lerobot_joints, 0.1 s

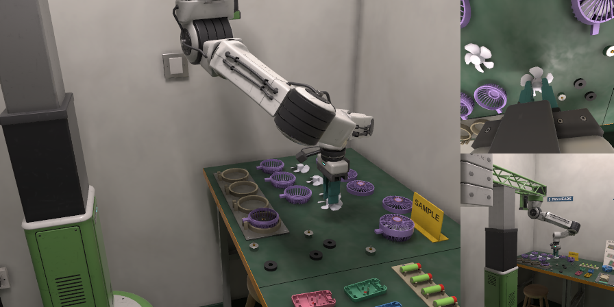R joints 75 74 -117 114 -117 73 -133, 646 -85 76, 1 0 -100, 0 -100 0, 21. Torso joints 529. Base. Camera 128 -1095 672, 20 90 -38, 97 -24 -4
{"j1.pos": 74.8, "j2.pos": 74.0, "j3.pos": -117.0, "j4.pos": 113.6, "j5.pos": -117.0, "j6.pos": 73.0, "j7.pos": -133.0, "grip.pos": 22, "t1.pos": 529.4, "forward.pos": 0.0, "left.pos": 0.0, "turn_left.pos": 0.0}

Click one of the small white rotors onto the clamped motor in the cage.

{"j1.pos": 79.9, "j2.pos": 74.4, "j3.pos": -120.7, "j4.pos": 122.8, "j5.pos": -120.9, "j6.pos": 74.5, "j7.pos": -128.3, "grip.pos": 10, "t1.pos": 529.4, "forward.pos": 0.1, "left.pos": 0.0, "turn_left.pos": 0.0}
